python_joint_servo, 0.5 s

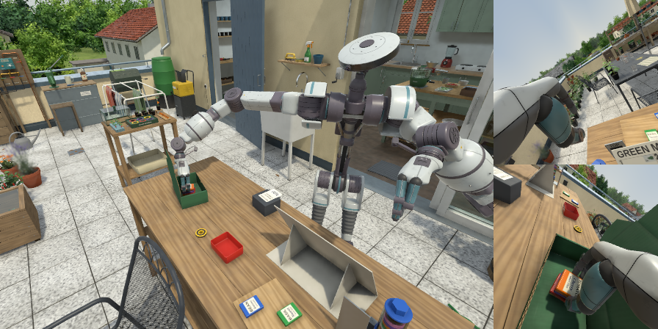R joints 103 110 -127 72 143 -54 -95, 231 -868 66, 1 0 -100, 87 49 1, 50, tips 21 21 153, 30 91 155, 6 91 154. L joints 63 37 -35 118 41 -80 32, 706 105 473, 39 -14 -91, -85 33 -41, 23, tips 21 -28 153, 23 -88 154, 9 -54 93. Torso joints 569. Base. Camera 1346 -105 934, -83 -28 -49, -31 95 -2
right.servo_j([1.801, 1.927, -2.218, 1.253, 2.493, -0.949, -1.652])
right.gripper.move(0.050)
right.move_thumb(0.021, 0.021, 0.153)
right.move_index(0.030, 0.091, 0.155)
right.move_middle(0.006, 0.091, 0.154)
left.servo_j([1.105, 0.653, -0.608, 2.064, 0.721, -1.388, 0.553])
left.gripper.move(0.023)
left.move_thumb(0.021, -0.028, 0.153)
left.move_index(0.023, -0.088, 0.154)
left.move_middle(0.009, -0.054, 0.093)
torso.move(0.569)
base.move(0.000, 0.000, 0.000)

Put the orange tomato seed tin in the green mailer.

right.servo_j([1.806, 1.924, -2.228, 1.249, 2.496, -0.944, -1.657])
right.gripper.move(0.035)
right.move_thumb(0.022, 0.036, 0.151)
right.move_index(0.030, 0.082, 0.153)
right.move_middle(0.006, 0.087, 0.154)
left.move_index(0.022, -0.089, 0.154)
left.move_middle(0.009, -0.054, 0.094)
